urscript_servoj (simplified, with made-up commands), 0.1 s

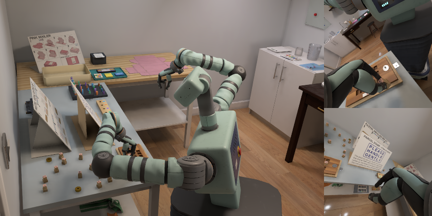R joints 91 132 -49 124 136 -82 48, 398 -401 303, 0 0 -100, 100 0 0, 10, tips 13 23 104, 13 55 105, 5 36 62. L joints 98 35 -67 91 -99 102 98, 442 -14 96, 0 24 -97, 63 75 18, 3, tips 14 -28 105, 13 -50 106, 6 -37 56. Torso joints 140. Base. Camera -17 1149 970, 23 -87 -44, -96 -29 5
right: servoj([1.5813, 2.3095, -0.8588, 2.1586, 2.3678, -1.4274, 0.8372])
right: rq_move(222)
right: set_thumb([0.013, 0.023, 0.104])
right: set_index([0.013, 0.055, 0.105])
right: set_middle([0.005, 0.036, 0.062])
left: servoj([1.7070, 0.6064, -1.1726, 1.5829, -1.7226, 1.7798, 1.7017])
left: rq_move(246)
left: set_thumb([0.014, -0.028, 0.105])
left: set_index([0.013, -0.050, 0.106])
left: set_middle([0.006, -0.037, 0.056])
set_torso([0.140])
set_base([0.000, 0.000, 0.0000])

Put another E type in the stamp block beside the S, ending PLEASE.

right: servoj([1.5814, 2.3088, -0.8571, 2.1595, 2.3686, -1.4275, 0.8392])
right: rq_move(221)
right: set_index([0.012, 0.055, 0.105])
left: servoj([1.7635, 0.4770, -1.2214, 1.4577, -1.7028, 1.8251, 1.5724])
left: rq_move(254)
left: set_thumb([0.014, -0.035, 0.103])
left: set_index([0.014, -0.042, 0.104])
left: set_middle([0.006, -0.037, 0.057])
set_base([0.000, 0.000, -0.0001])
